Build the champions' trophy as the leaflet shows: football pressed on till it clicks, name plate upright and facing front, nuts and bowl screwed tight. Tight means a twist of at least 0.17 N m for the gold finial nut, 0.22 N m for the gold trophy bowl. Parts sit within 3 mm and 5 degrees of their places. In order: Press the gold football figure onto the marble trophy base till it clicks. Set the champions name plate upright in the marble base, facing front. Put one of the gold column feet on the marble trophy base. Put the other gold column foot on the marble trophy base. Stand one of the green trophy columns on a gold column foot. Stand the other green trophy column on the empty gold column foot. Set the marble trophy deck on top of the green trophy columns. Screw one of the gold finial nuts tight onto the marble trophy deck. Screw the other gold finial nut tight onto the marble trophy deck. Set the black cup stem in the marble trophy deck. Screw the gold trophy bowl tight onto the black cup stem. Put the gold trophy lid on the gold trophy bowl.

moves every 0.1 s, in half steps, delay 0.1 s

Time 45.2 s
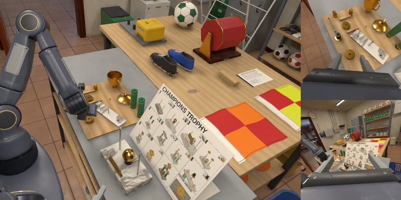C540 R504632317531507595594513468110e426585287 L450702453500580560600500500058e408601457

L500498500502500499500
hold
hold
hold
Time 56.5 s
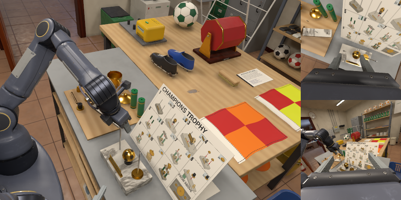C540 R504632317531507595594513468110e426585287 L494666406526592529575500434058e427603447

L484502612502482499500e448500537
L480506613502480499500e447502535
L473510609502480499500e445500527
L465516609504480499500e442496522
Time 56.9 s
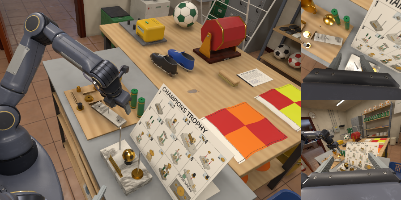C540 R504632317531507595594513468110e426585287 L491667430522592533583500445058e415602455

L456524601505480497500e440494516
L450532598507480496500e441492512
L443538590507480496500e444492507
L437542581508480498500e447492502
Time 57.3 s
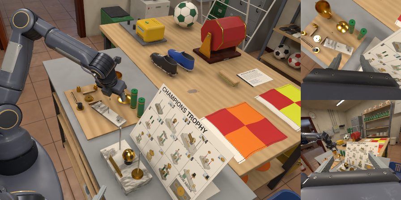C540 R504632317531507595594513468110e426585287 L483672452518590539591500458058e402601459

L427548577510480497500e448492497
L426550571512482497500e453492496
L423552570512482497500e458492497
L425552568510482497500e467496499
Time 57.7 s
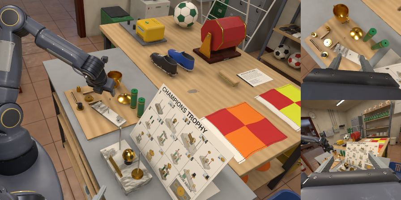C540 R504632317531507595594513468110e425585287 L469682468514587547596500471058e391600459

L425554568510480497500e471502501
L424552566510480497500e477506506
L428550563510482499500e480510510
L433546559510484499500e483512513
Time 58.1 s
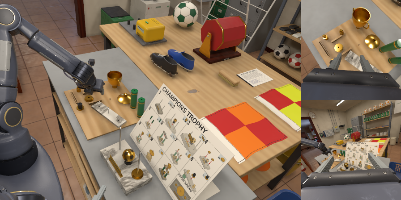C540 R504632317531507595594513468110e426585287 L454693482509583555599500484058e385600459

L446538547508488500500e489512513
L463524531506492498500e492508510
L481512513504496499500
hold
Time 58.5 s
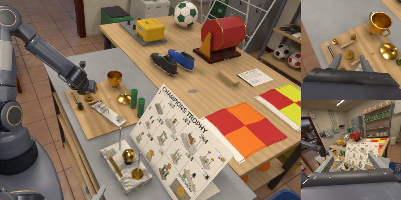C540 R504632317531507595594513468110e426585287 L443701493504580560600500493058e382602462

L498498501
hold
L498500501
L500516506
L500534515
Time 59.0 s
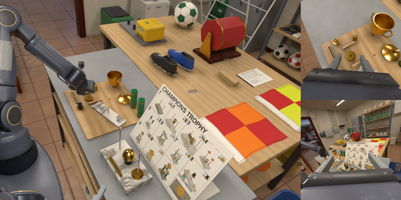C540 R504632317531507595594513468110e426585287 L442702493504580560600500494058e382602462

L501546518
L501548518
L500542516
L500534515500500500460
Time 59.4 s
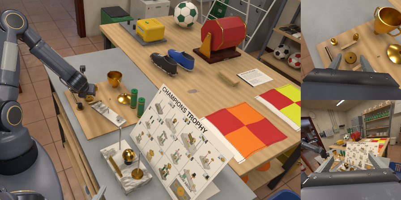C540 R504632317531507595594513468110e426585287 L442710497504580560600500494058e385609468

L500522508500500500460
L499508502500500500460
L499500498500500500460
L499498498500500500461
